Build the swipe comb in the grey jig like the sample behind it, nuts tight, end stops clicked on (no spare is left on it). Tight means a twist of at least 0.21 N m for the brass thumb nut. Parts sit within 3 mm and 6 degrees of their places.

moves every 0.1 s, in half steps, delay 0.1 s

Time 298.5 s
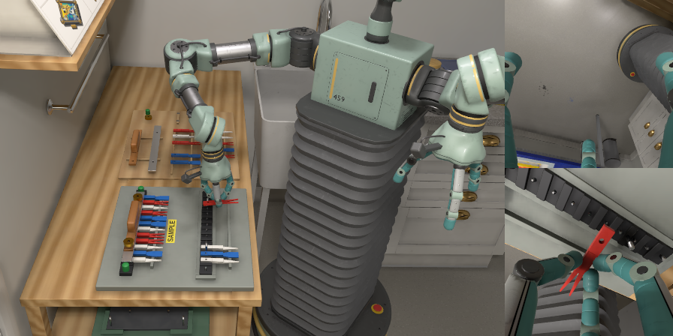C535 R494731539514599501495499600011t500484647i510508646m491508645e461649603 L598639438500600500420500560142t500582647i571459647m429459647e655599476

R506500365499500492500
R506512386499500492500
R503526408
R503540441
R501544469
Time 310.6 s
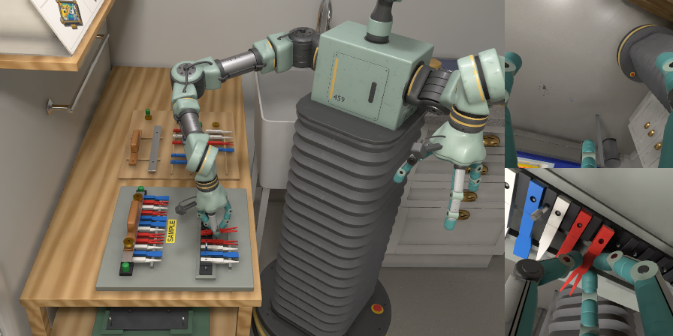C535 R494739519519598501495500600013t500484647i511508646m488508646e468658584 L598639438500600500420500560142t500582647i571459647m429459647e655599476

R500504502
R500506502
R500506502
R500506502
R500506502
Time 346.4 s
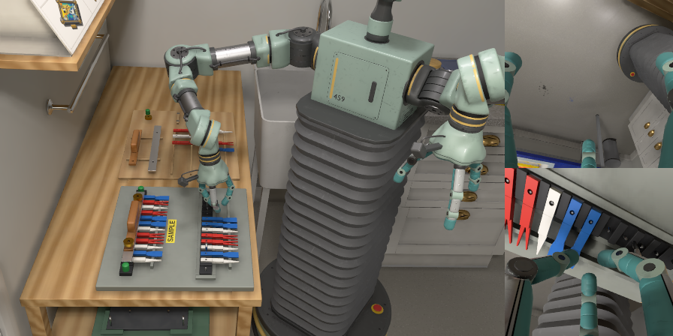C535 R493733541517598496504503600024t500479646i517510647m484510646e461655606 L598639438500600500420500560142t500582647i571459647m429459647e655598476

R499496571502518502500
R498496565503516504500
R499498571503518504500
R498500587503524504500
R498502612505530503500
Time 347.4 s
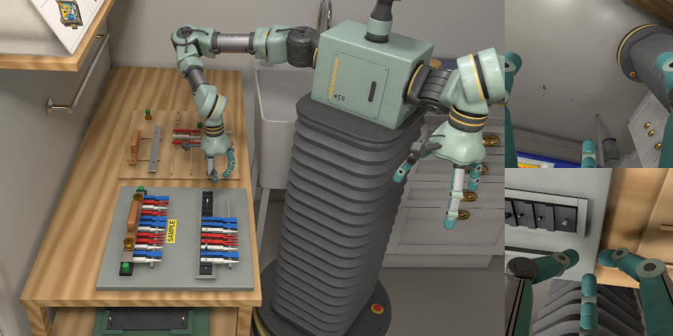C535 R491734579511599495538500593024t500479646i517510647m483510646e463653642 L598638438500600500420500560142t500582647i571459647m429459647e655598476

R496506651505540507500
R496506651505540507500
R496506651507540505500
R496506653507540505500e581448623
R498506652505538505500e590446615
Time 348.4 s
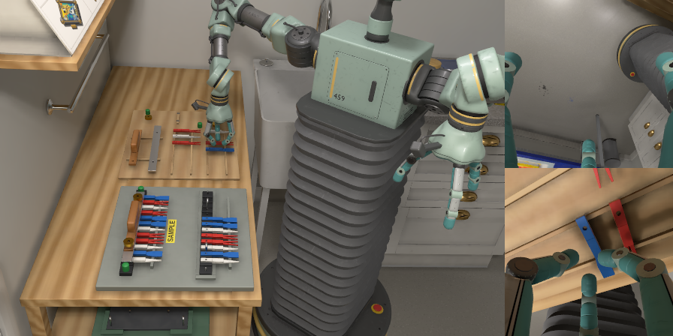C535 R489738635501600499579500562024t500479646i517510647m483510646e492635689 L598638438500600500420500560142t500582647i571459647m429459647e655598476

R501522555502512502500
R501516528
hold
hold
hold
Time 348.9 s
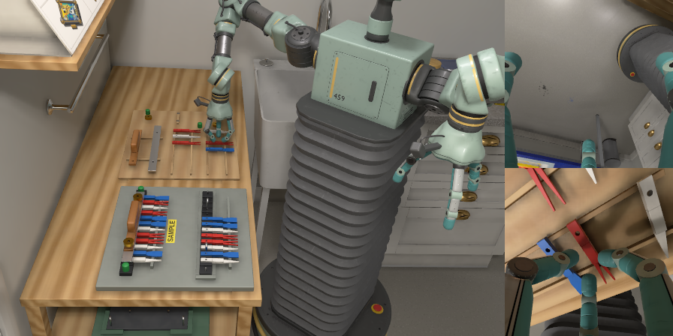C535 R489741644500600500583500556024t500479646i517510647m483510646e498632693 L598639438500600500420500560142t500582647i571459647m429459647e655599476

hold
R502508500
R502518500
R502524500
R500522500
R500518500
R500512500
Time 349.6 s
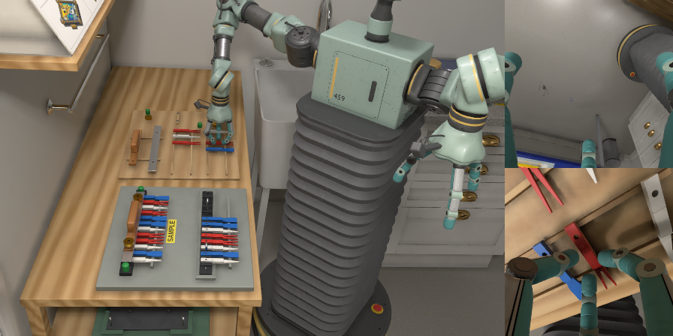C535 R489744644500600500583500556024t500479646i517510647m483510646e496634692 L598639438500600500420500560142t500582647i571459647m429459647e655598476

R502506502
hold
hold
hold
Rt500505500i496497500m504497500
hold
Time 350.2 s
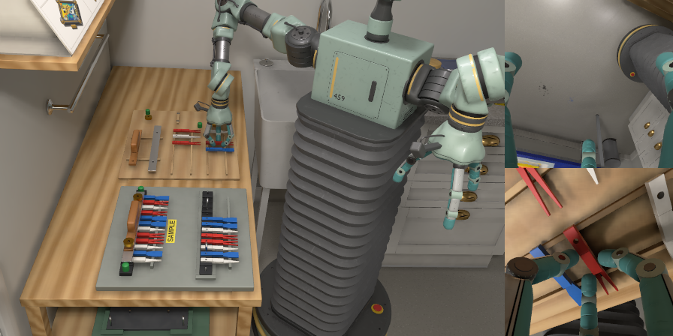C535 R489746644500600500583500556024t500480646i517510647m483510646e495635691 L598638438500600500420500560142t500582647i571459647m429459647e655598476

Rt500505500i495497500m504497500
Ri499500500m501500500
Rt500503499i495497497m505498498
Rt500504498i493496496m506497497
Rt500503498
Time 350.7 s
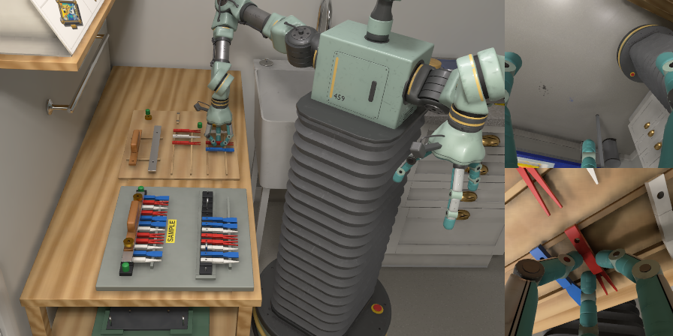C535 R489746644500600501583500556016t500484647i515508647m486507647e495635691 L598639438500600500420500560142t500582647i571459647m429459647e655598476

Rt500504498i492495497m506498498
Ri493496497m506500498
hold
Ri493495497
hold
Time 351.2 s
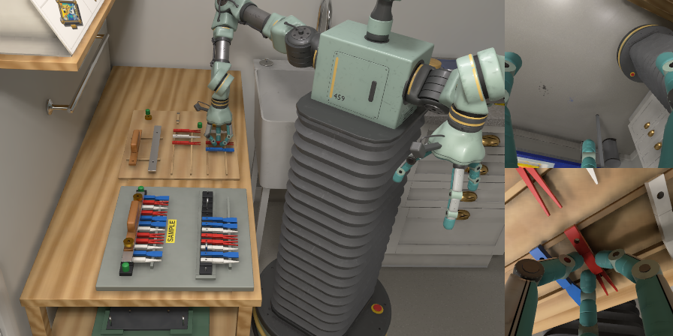C535 R489746644500600500583500556014t500485646i514508647m488506646e495635691 L598639438500600500420500560142t500582647i571459647m429459647e655598476

hold
R503480495
R504462485
R505452457500500498500i492496496m505498498
R506452426499500496500
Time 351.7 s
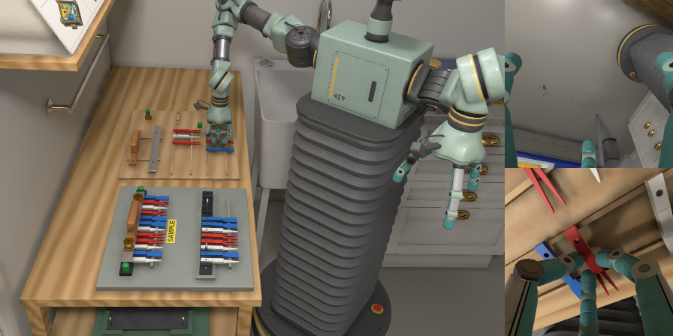C535 R489743643500600500583500556014t500485646i515508647m488506646e495634692 L598638438500600500420500560142t500582647i571459647m429459647e655598476

R505462394499500494500
R506472373499500494500
R506478361501500492500
R507480357501502492500
R509480355501502492500
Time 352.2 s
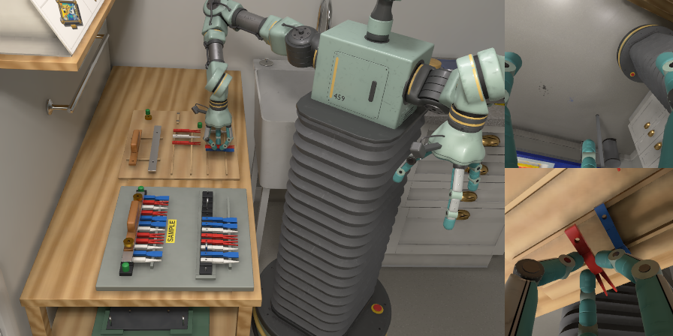C535 R490737623504600500583497556014t500485646i514508647m488505646e485639683 L598639438500600500420500560142t500582647i571459647m429459647e655598476

R509480355501502492500
R509480355
R509480355501500492500
R509480355e437528350
R509480355499500492500i494495497m505500498
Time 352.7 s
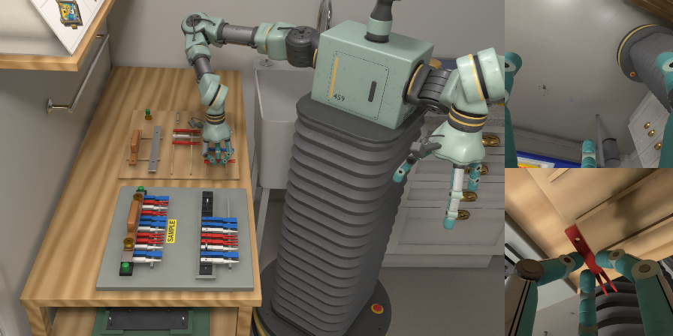C535 R491734595509600501583492555014t500485646i514508647m488505646e469648660 L598639438500600500420500560142t500582647i571459647m429459647e655598476

R509482355499502492500
R507482355499502492500
R509484355501502492500
R509486357501502492500
R507488357
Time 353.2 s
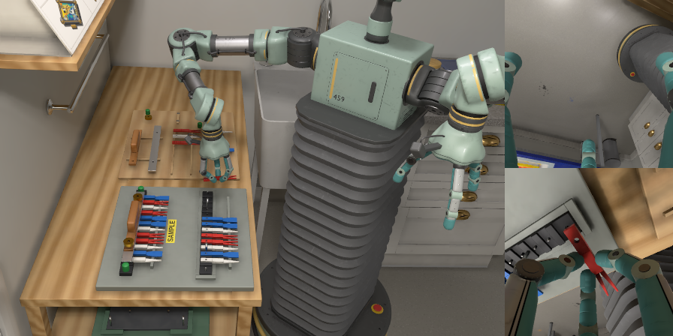C535 R492731567514599501583487555014t500485646i515508647m488506646e461652633 L598639438500600500420500560142t500582647i571459647m429459647e655599476

R508494363499500494500
R507508381499500494500
R507526406
R504540441
R503544467
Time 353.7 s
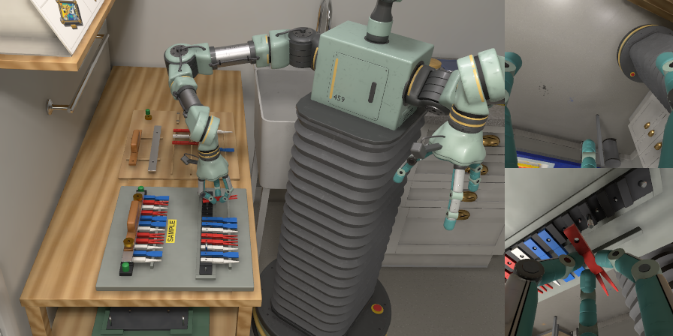C535 R493733543518598502582483554014t500485646i515508647m488506646e461655609 L598639438500600500420500560142t500582647i571459647m429459647e655599476

R500534488
hold
hold
hold
hold
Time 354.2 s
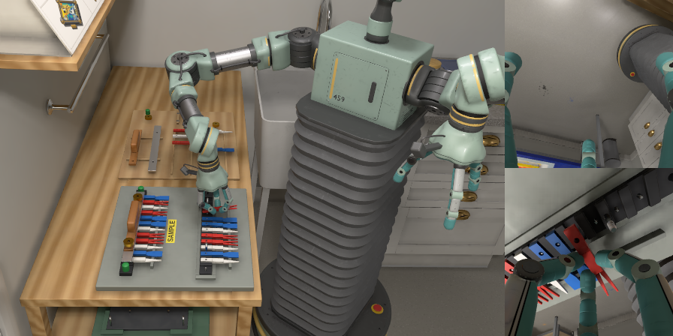C535 R493738540519598501582484554014t500485646i515508647m488506646e462659604 L598638438500600500420500560142t500582647i571459647m429459647e655599476

hold
R502500502508498501500
R502504500516496501500
R504506497516496501500
R502506498
R502506500
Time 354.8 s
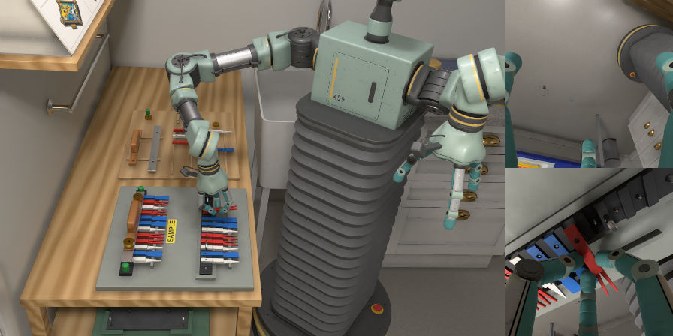C535 R493739540518598508582480554014t500485646i515508647m488506646e463659600 L598639438500600500420500560142t500582647i571459647m429459647e655599476

R500506502
R501506504
hold
R500502502
hold
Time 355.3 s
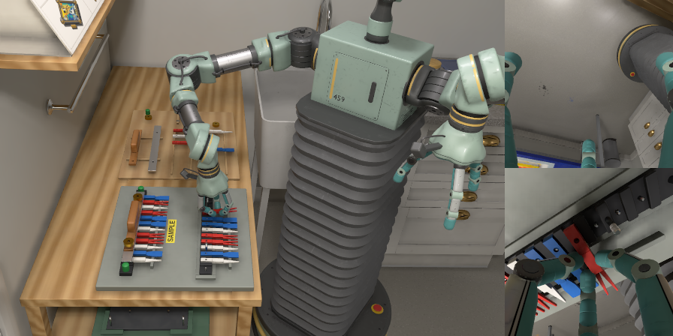C535 R493740540518598509582480554014t500485646i515508647m488506646e463660599 L598639438500600500420500560142t500582647i571459647m429459647e655599476

R502500502
hold
hold
Ri493496497m505501499
Rt500503499i494497498m504501499
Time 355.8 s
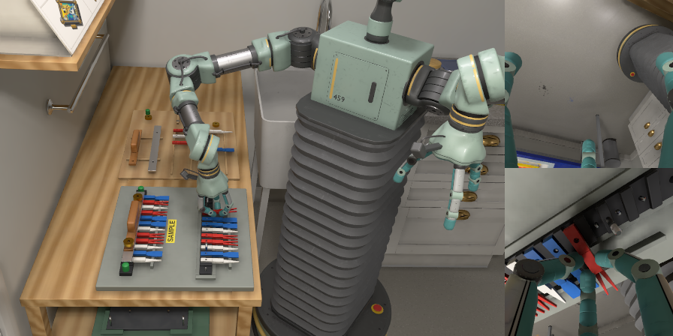C535 R493741540518598509582480554014t500485646i515508647m488506646e463660599 L598639438500600500420500560142t500582647i571459647m429459647e655599476

Rt500501499i498499499m501500499
Rt500499500i501500500m499500500
Rt500497500i501501499m498501500
Rt500496500i502501499m497502500
Rt500496500i502501499m497502500
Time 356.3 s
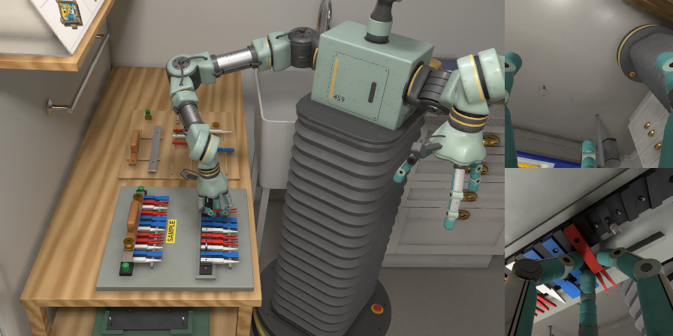C535 R493741540518598509582480554017t500484645i517509647m487506646e463660599 L598639438500600500420500560142t500582647i571459647m429459647e655599476

Rt500496501i502501500
hold
R500494502t500496501
R499478506
R494458515t500496502
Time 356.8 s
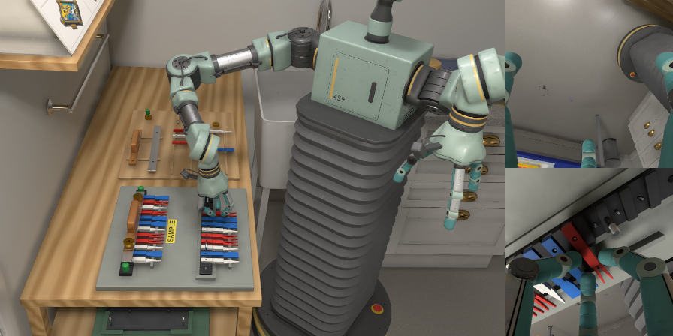C535 R493740541518598509582480554022t500482645i519510647m484508646e463660599 L598639438500600500420500560142t500582647i571459647m429459647e655599476

R488450540498500502500t500498501m499501500
R479454572t500501500
R469470606499500504500t500501500i499501500m498502501e482468600
R460484630497500505500e486472626
R459494645497500507500
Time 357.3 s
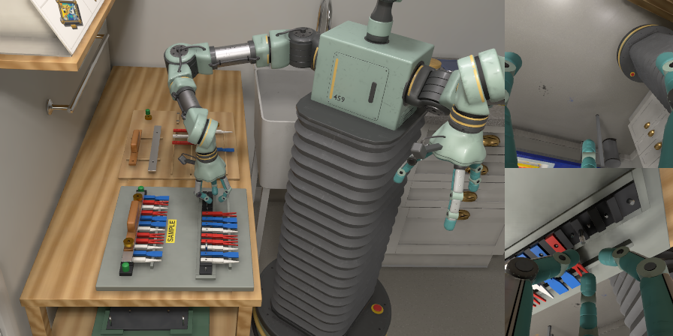C535 R490733551516598508582482554025t500480646i518510647m483509646e461655608 L598639438500600500420500560142t500582647i571459647m429459647e655599476

R456504655499500506500
R456504653497500507500
R456504651497500507500
R456504651497500507500
R458506651497498507500
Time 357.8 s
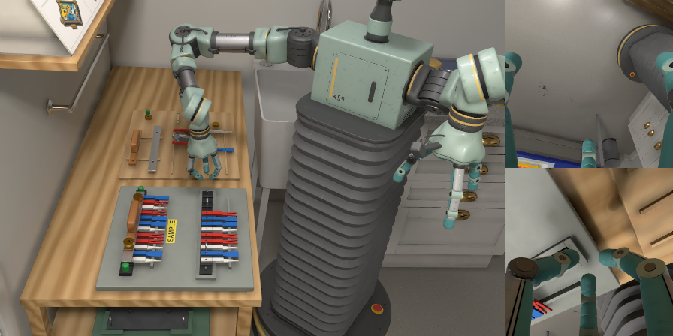C535 R481734579512599506583487555025t500480647i518511647m482510647e461651637 L598638438500600500420500560142t500582647i571459647m429459647e655599476

R458506651497498507500
R458506651497498509500
R456506651497500509500
R456506651497500509500
R456506651497500507500e581470610
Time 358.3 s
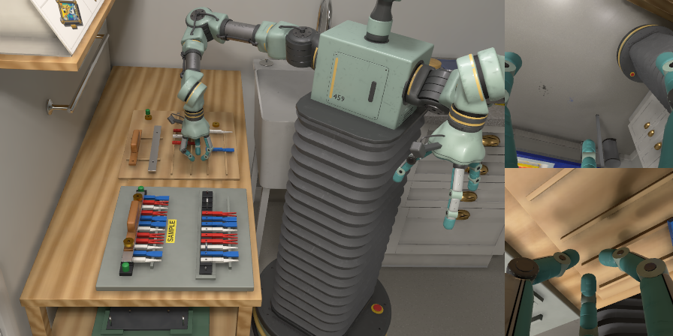C535 R472736607507600504583492556025t500480647i518511647m482510647e472646666 L598638438500600500420500560142t500582647i571459647m429459647e655599476

R458506651497500507500e582470604
R458506651497500507500e582476594
R458504651497500507500
R459506645497500507500
R463508634497500507500
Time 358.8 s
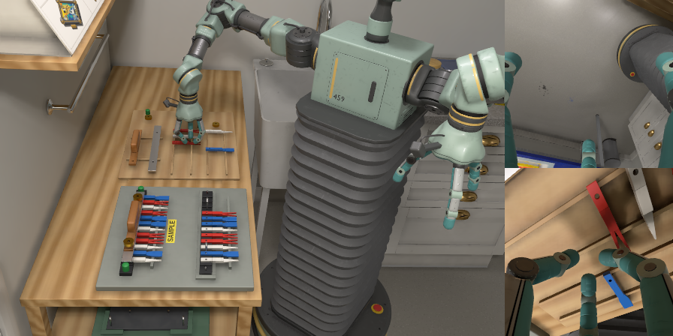C535 R464737635503600501583497556025t500480647i518511647m482510647e488640686 L598638438500600500420500560142t500582647i571459647m429459647e655599476

R471516606
R480522574499500504500
R489518542
hold
hold
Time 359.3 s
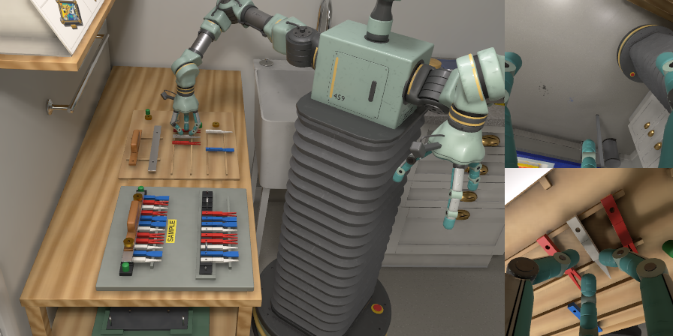C535 R459741652501600500583499556025t500480647i518511647m482510647e496638693 L598638438500600500420500560142t500582647i571459647m429459647e655599476

hold
hold
R502510500500500502500
R502520498
R500526498
R500524498
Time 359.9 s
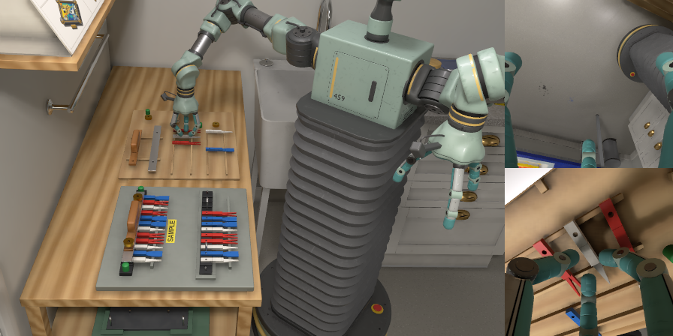C535 R458743653500600500583500556025t500480647i518511647m482510647e496638692 L598638438500600500420500560142t500582647i571459647m429459647e655598476

R500518500
R502512500
hold
hold
hold
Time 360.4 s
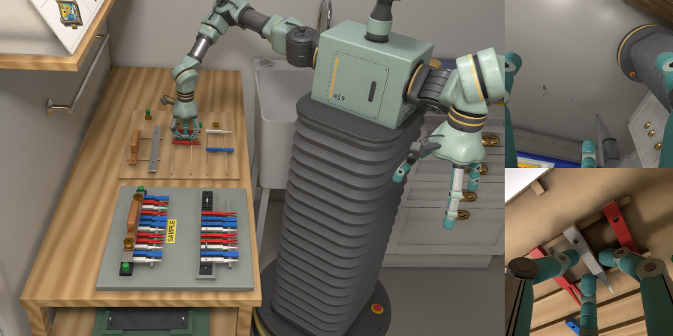C535 R458746652500600500583500556025t500480647i518511647m483509646e493639691 L598638438500600500420500560142t500582647i571459647m429459647e655599476

Rt500504500i496497500m503499500
Rt500505500i495497499m504498500
Rt500505500i495497499m504498500
Rt500505500i499499500m504498500
Rt500503499i495497498m504498498
Rt500503498i493496496m505498497
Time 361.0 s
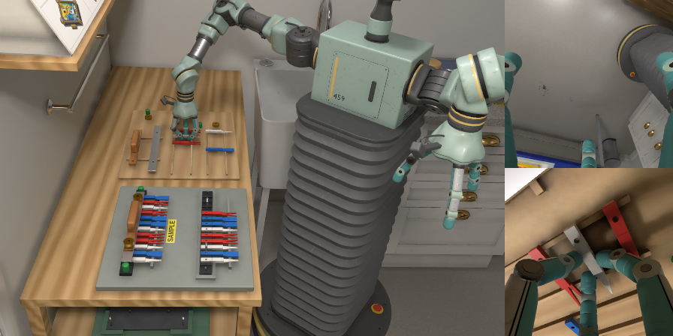C535 R458746652500600500583500556017t500485647i515509647m486508647e493639691 L598638438500600500420500560142t500582647i571459647m429459647e655599476

Ri492495496
Rt500504498i491495496m505499498
Ri492496497
hold
Ri492495497m506500499
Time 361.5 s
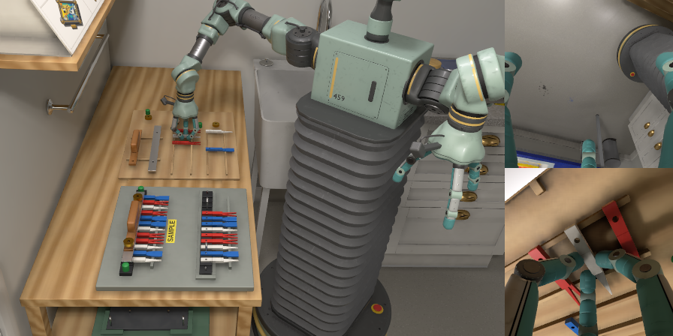C535 R458746653500600500583500556014t500486646i514508647m487506646e493639691 L598638438500600500420500560142t500582647i571459647m429459647e655599476

hold
hold
R505478495e507500505
R508460485e511496508
R517450455500500498500e505496503
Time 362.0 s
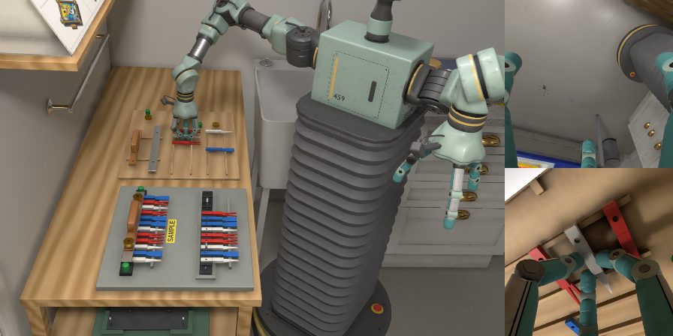C535 R458746652500600500583500556014t500486646i515508647m488506646e494639691 L598638438500600500420500560142t500582647i571459647m429459647e655599476

R528450423e486500488
R539460390501500494500e460508468
R544468371501500494500e443516450
R546474361501500492500t500503499m506501498e431522438
R548476358501502492500
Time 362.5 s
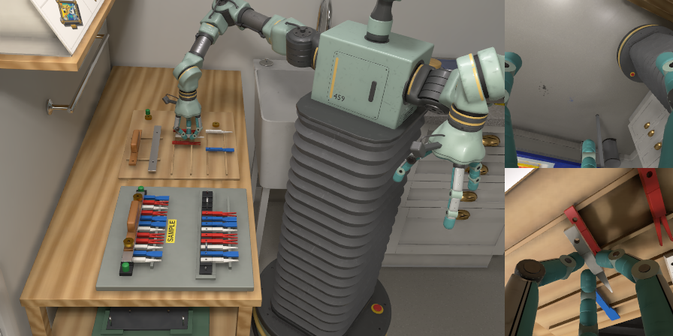C535 R463738638502600500583498556014t500486646i515508647m488506646e491640689 L598638438500600500420500560142t500582647i571459647m429459647e655598476

R550478358501502492500
R550476358501502492500t500504498m505497497
R550478356501500492500
R550478356499500492500
R551478356499500492500m504500498
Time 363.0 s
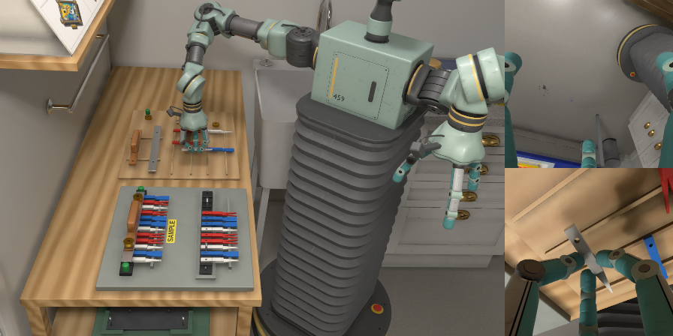C535 R472734611507600501583493555013t500487646i515509648m489505646e477644673 L598638438500600500420500560142t500582647i571459647m429459647e655599476

R550476356499502492500
R552476358501502492500
R550476356e447512351
R550478358501500494500t500503499i492494496m504502499
R550478356499500494500
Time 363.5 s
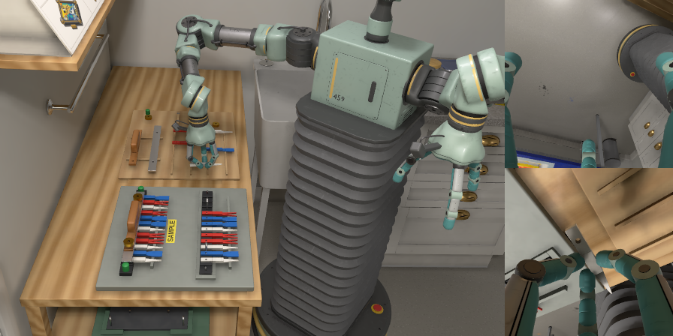C535 R481730584513599501583489555012t500487646i514509648m489504645e464648649 L598639438500600500420500560142t500582647i571459647m429459647e655599476

R550478358501500492500
R548480360499500492500
R544486373499502492500
R539500392499502494500
R528528423
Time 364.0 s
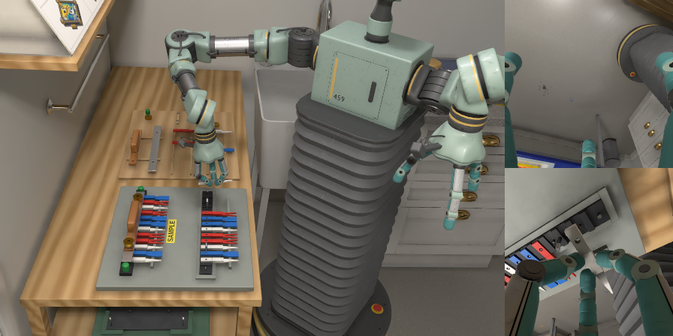C535 R489727557517599502583485554012t500487646i515509648m489505645e460650621 L598639438500600500420500560142t500582647i571459647m429459647e655598476

R519554452500500498500i492493496m504502500
R511566478
R505564493
R502544500i492495496m504499498
hold
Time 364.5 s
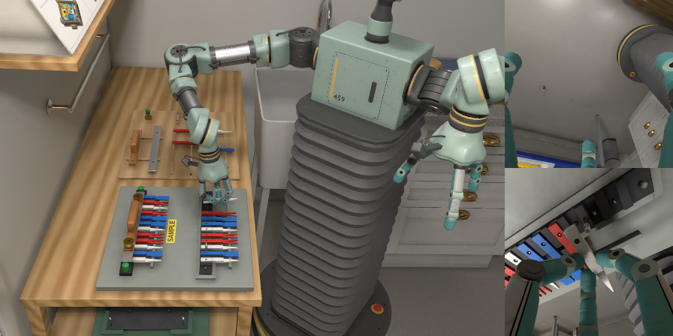C535 R493736546519598502582483554012t500487646i515508648m489505646e461656609 L598639438500600500420500560142t500582647i571459647m429459647e655598476

hold
hold
hold
R498498502508496499500
R496500503515492495500
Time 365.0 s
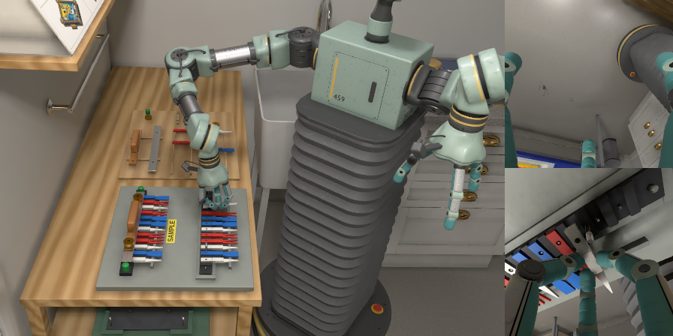C535 R493739546519598501582483554012t500487646i515509648m489504645e461658609 L598639438500600500420500560142t500582647i571459647m429459647e655598476

R496502503515490495500
R498504502
R500504502
R500506502
R500506502
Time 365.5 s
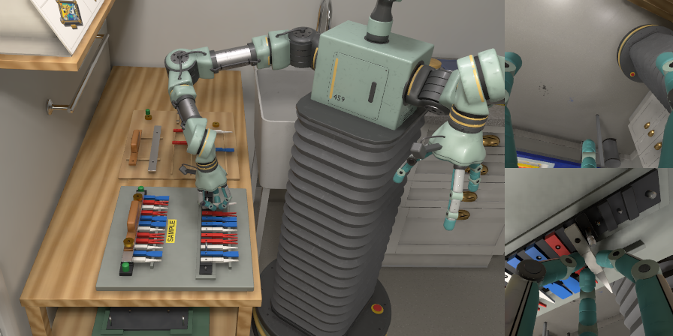C535 R493740546521597509580478556012t500487646i515509648m489504645e462658605 L598639438500600500420500560142t500582647i571459647m429459647e655599476

R500506502
hold
hold
Ri493495496m503502499
Rt500502499
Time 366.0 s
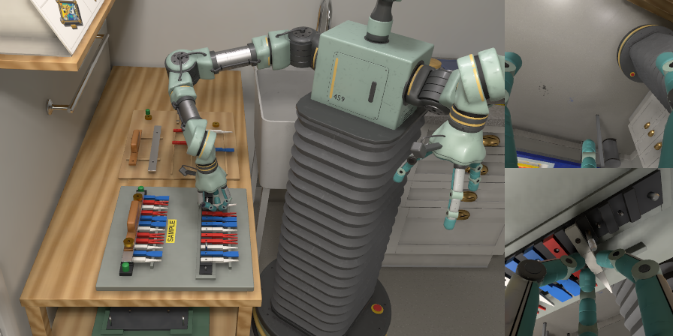C535 R493741546521597509580478556012t500487646i515509648m489504645e462658604 L598639438500600500420500560142t500582647i571459647m429459647e655598476

Ri494495497
hold
Rt500501500i495496498m502501500
Ri498499499m501500500
Rt500499500i501500500m499500500
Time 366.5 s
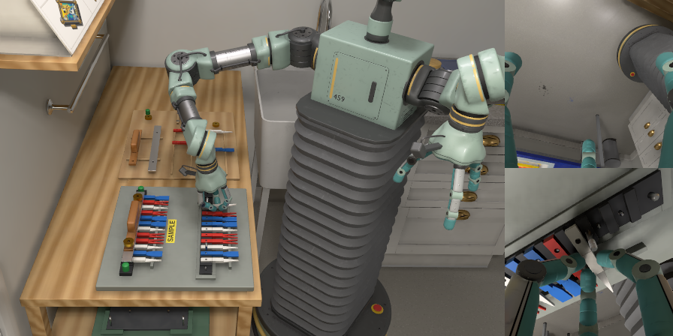C535 R493741546521597509580478556013t500487646i515509648m489505646e462658604 L598639438500600500420500560142t500582647i571459647m429459647e655599476

Rt500497500i502501500m498501500
Rt500496500i502501499m497502500
Rt500494500i503501499m496503500
Rm497502500
Rt500494501
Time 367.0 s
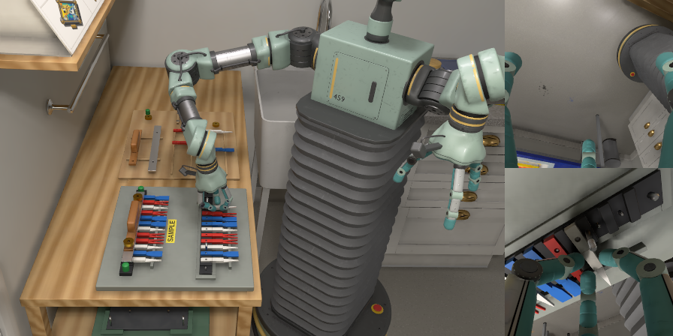C535 R493741546521597510580478556019t500485644i519511647m486507646e462658604 L598639438500600500420500560142t500582647i571459647m429459647e655599476

R500496502t500495502
R499478506t500494502
R496460515t500494503
R488450538498492500500
R481454568496482503500t500500501i499500500m499501500
R468468600495470505500i499499500
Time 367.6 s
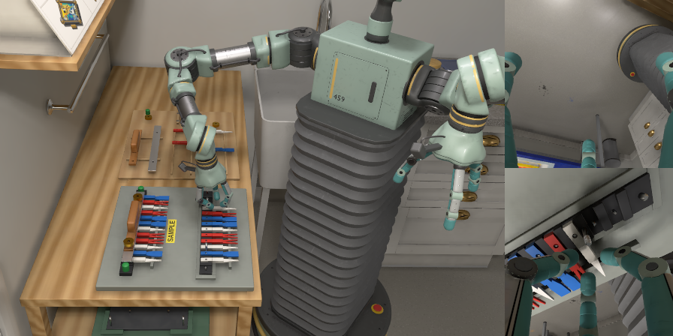C535 R492737548520597509579478557025t500478647i520511647m484508646e461656607 L598639438500600500420500560142t500582647i571459647m429459647e655599476

R459484624493462505500i498499500m498502501
R452496642495458505500
R451502646493456505500
R453504647493456505500i500500499
R453506647493454505500
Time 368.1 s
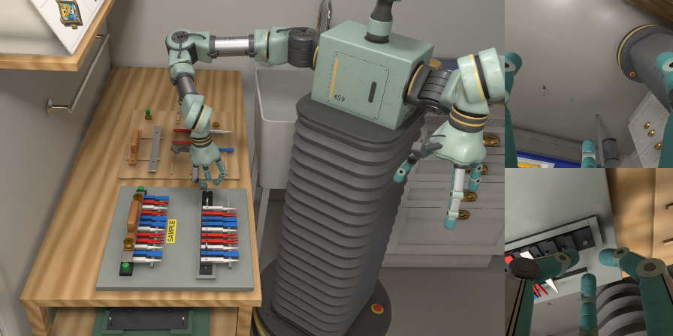C535 R484733570515598509565483574025t500480647i518510647m483510647e460650629 L598638438500600500420500560142t500582647i571459647m429459647e655598476

R453506647493454507500
R453506647493454507500
R453506645491454508500
R453506647491454506500
R453506647491454506500
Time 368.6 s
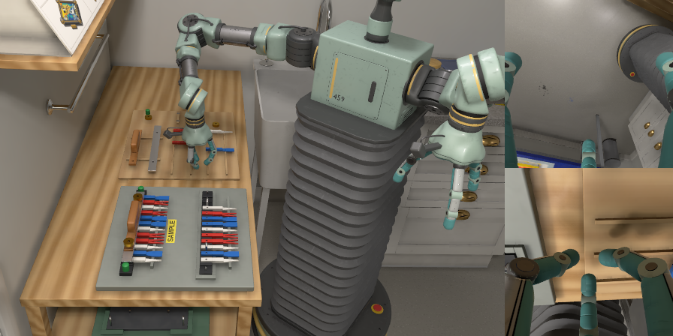C535 R475735597509599507540490591025t500480647i518511646m482510647e467647657 L598639438500600500420500560142t500582647i571459647m429459647e655599476

R451506648493454507500e583482622
R451506648493454507500e587486611
R453506645493454507500e587488601
R456508639493456505500
R460510628493460505500
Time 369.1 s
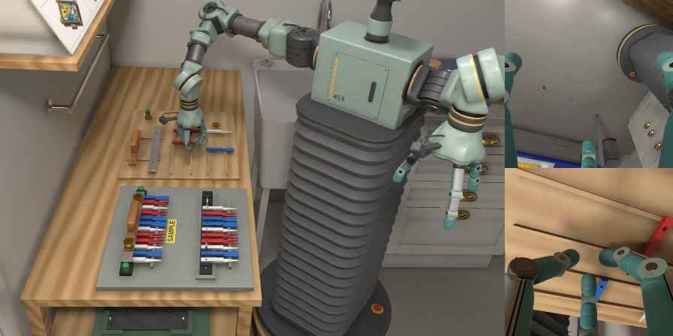C535 R465737625503600503512496599025t500480647i518511646m482510647e483643681 L598638438500600500420500560142t500582647i571459647m429459647e655599476

R468516600495470505500
R477522571497480505500
R488518540
hold
hold
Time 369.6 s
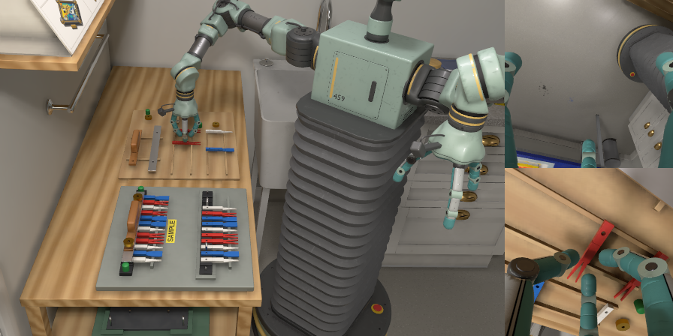C535 R459740643500600500493500600025t500480647i518511646m482510647e493641690 L598638438500600500420500560142t500582647i571459647m429459647e655599476

hold
R502498502
hold
R502500500
R502510500
R502520500
